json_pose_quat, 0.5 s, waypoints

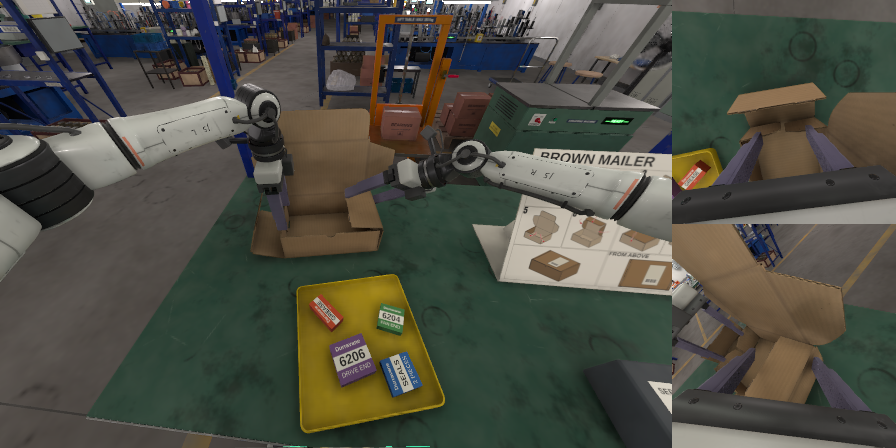R 622 -74 105, 35 71 -62, 45 -70 -55, 104. L 575 138 87, 2 0 -100, 100 9 2, 79. Base. Head 0 46. Camera 147 0 482, 70 0 -71, 0 -100 0
{"right": {"position": [0.622, -0.074, 0.105], "rotation": [0.356, -0.886, -0.150, -0.256], "gripper": 0.104}, "left": {"position": [0.575, 0.138, 0.087], "rotation": [0.007, 0.676, 0.737, 0.006], "gripper": 0.079}, "base": [0.000, 0.000, 0.000], "head": [0.001, 0.799]}

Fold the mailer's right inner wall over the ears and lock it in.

{"right": {"position": [0.631, -0.075, 0.088], "rotation": [0.246, -0.921, -0.119, -0.279], "gripper": 0.064}, "left": {"position": [0.573, 0.137, 0.068], "rotation": [0.000, 0.677, 0.736, -0.002], "gripper": 0.080}, "base": [-0.001, 0.000, 0.000], "head": [0.000, 0.797]}
